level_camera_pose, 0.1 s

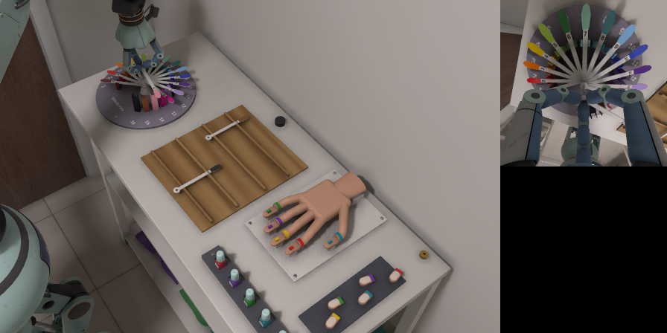R -277 937 1108, 0 100 1, 56 1 -83, 10, tips 0 -13 132, 11 6 133, -11 6 133. Base. Camera 1829, 0 77 64, 100 0 0
R431734527500600501556501417010t500500500i500500500m500500500 B500500500

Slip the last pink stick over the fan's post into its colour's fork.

R431734527500600501555500417000t500502499i496498497m504498497
